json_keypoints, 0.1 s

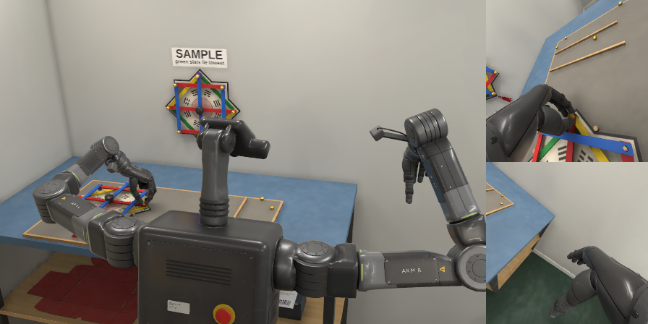R 364 -412 278, 0 0 -100, 100 0 0, 96, tips 15 -12 123, 21 106 124, 4 106 125, -13 107 122, -28 104 102. L 559 431 46, 1 0 -100, -50 87 0, 4, tips 15 -37 124, 24 -56 125, 6 -56 125, -10 -40 63, -21 -40 57. Base. Camera -858 -352 853, 88 26 -39, 28 -96 -3
{"right": {"points": [364.4, -412.4, 397.6, 306.2, -412.2, 277.6, 422.2, -412.2, 277.5], "thumb": [15.0, -12.0, 123.1], "index": [21.1, 105.6, 124.2], "middle": [4.0, 106.2, 125.3], "ring": [-12.5, 106.7, 121.6], "little": [-28.1, 104.4, 102.2]}, "left": {"points": [558.6, 431.3, 166.4, 553.4, 441.8, 46.4, 565.4, 420.8, 46.5], "thumb": [14.8, -37.1, 124.2], "index": [23.6, -56.3, 125.3], "middle": [6.3, -56.3, 124.6], "ring": [-10.1, -40.2, 63.2], "little": [-21.1, -39.7, 56.7]}, "base": [0.0, 0.0, 0.000]}

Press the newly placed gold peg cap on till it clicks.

{"right": {"points": [364.5, -412.5, 397.6, 306.3, -412.3, 277.7, 422.3, -412.4, 277.4]}, "left": {"points": [559.1, 430.8, 157.2, 554.4, 439.7, 37.2, 564.3, 422.3, 37.2], "thumb": [17.0, -56.5, 116.9], "index": [22.0, -48.9, 122.6], "middle": [5.9, -49.6, 121.5], "ring": [-10.2, -40.2, 60.9], "little": [-20.6, -40.2, 54.7]}}
